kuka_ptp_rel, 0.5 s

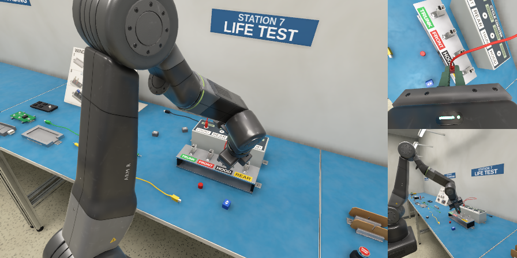R joints 21 26 96 30 41 70, 513 -156 975, 43 19 -88, 86 -39 33, 11. Torso joints 448. Base. Camera -61 -261 1498, 75 32 -57, 42 -91 4

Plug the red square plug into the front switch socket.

PTP_REL {A1 0.44, A2 6.55, A3 -11.33, A4 8.02, A5 21.77, A6 -10.01}
GRIP(0.4)
